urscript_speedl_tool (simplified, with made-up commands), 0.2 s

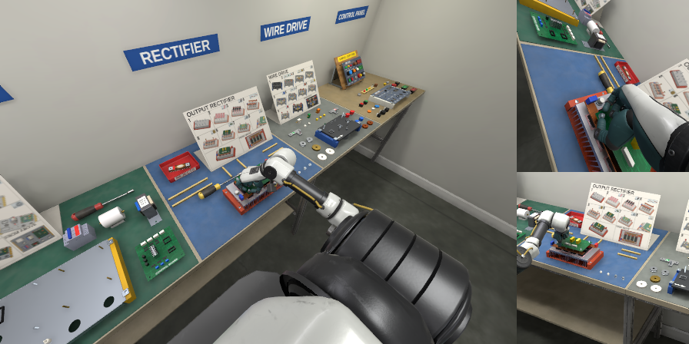R -40 619 453, -8 100 2, -97 -9 21, 6, tips 18 32 106, 18 63 108, 6 43 74, -10 41 65, -21 39 59. Base. Head -40 48. Camera 699, 0 74 67, 100 0 0

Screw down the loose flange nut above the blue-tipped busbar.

speedl(in_tool([0.000, 0.000, 0.000, 0.00, 0.00, 0.00]), a=5)
rq_move(255)
set_thumb([-0.004, 0.022, -0.003])
set_index([-0.003, -0.024, 0.003])
set_middle([0.001, 0.000, 0.007])
set_ring([0.000, -0.003, 0.008])
set_little([0.000, 0.000, 0.000])
set_base([0.000, 0.000, 0.00])
set_head([0.00, 0.00])
